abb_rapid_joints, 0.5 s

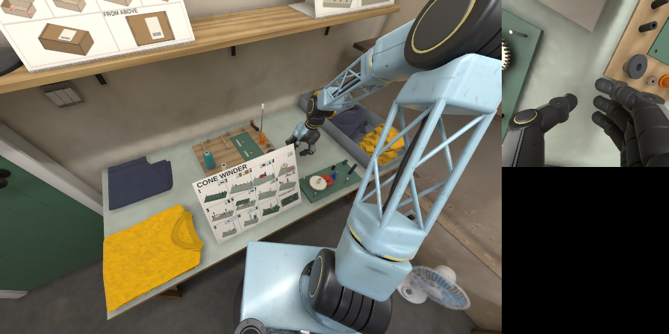R joints 17 31 20 115 -8 32 -47, 666 23 880, 7 10 -99, 58 81 12, 24, tips 0 -25 176, 30 23 178, 0 23 178, -30 23 178. Torso joints 453. Base. Camera 14 210 1595, 59 5 -81, 9 -100 0
MoveAbsJ [17.0,31.1,20.3,115.1,-8.5,31.6,-47.1], vmax, fine, tool0;
g_MoveTo 24.2;
Set_thumb [0.0,-24.7,175.6];
Set_index [30.3,23.0,177.6];
Set_middle [0.0,22.9,178.3];
Set_ring [-30.3,22.8,177.6];
Set_torso [453.2];
Set_base [0.0,0.0,0.0];

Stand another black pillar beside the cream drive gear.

MoveAbsJ [4.1,30.7,18.7,117.2,-9.2,28.3,-34.9], vmax, fine, tool0;
g_MoveTo 24.0;
Set_thumb [0.0,-24.8,175.6];
Set_index [30.3,23.1,177.5];
Set_middle [0.0,23.0,178.2];
Set_ring [-30.3,22.9,177.6];
